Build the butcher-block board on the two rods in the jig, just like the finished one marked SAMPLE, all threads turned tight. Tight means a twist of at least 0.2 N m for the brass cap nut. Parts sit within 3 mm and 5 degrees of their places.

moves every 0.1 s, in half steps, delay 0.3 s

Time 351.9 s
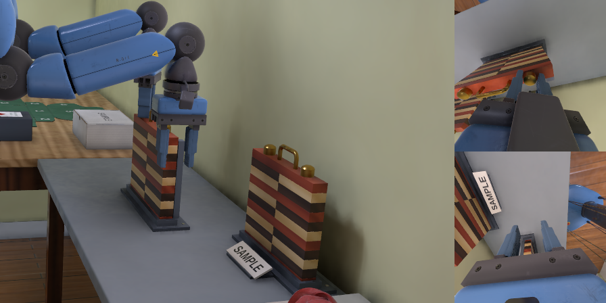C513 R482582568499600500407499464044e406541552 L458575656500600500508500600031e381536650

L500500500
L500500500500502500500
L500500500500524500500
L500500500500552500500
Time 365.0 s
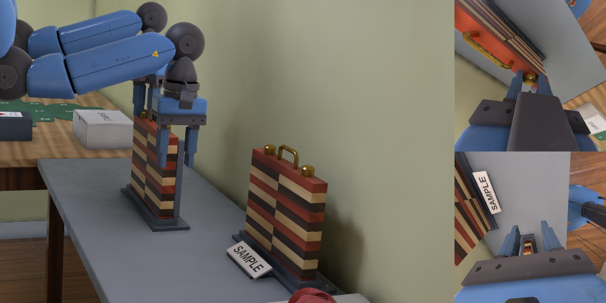C513 R482582568499600500407499464044e406541552 L458576657500600499414500550032e380536650

hold
hold
L500498500500500500468
hold
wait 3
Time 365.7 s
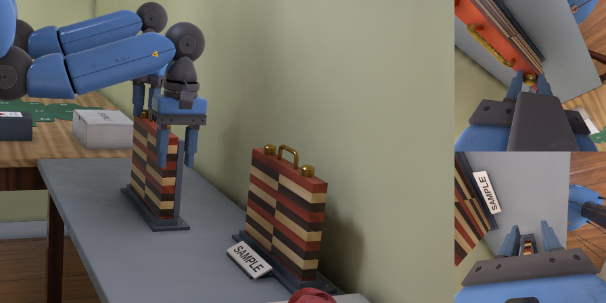C513 R482582568499600500407499464044e406541552 L458576657500600499412500548032e381536650

hold
L497500500500506500500
L497500500500520500500
L498500501500532500500
L498500501500536500500
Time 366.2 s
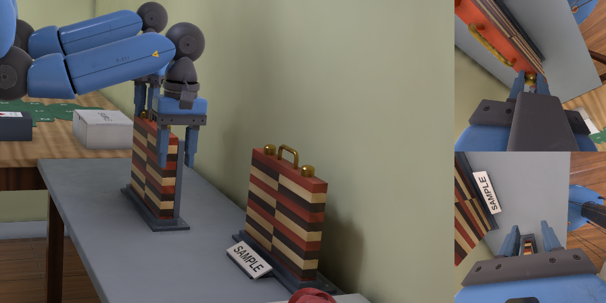C513 R482582568499600500407499464044e406541552 L458576657500600499412500548025e380536650

L500500500500532500500
hold
L497500500500506500500
hold
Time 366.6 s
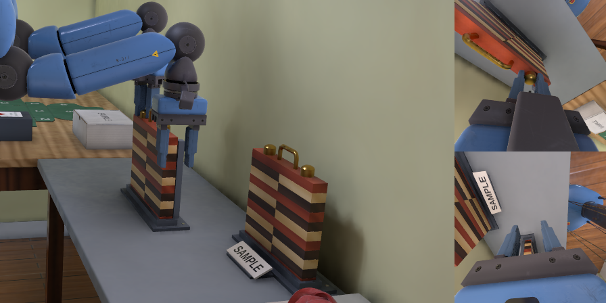C513 R482582568499600500407499464044e406541552 L458576657500600499423500564026e380536650

hold
L498500501501514502500
L500500500501530502500
L500500500500536500500
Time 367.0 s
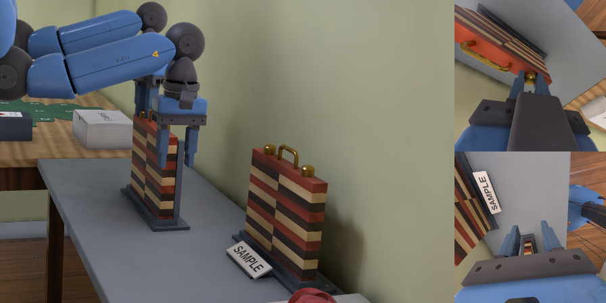C513 R482582568499600500407499464044e406541552 L458576657500600499428500570025e380536650

L498500501500534500500
L498500501500520500500
hold
hold
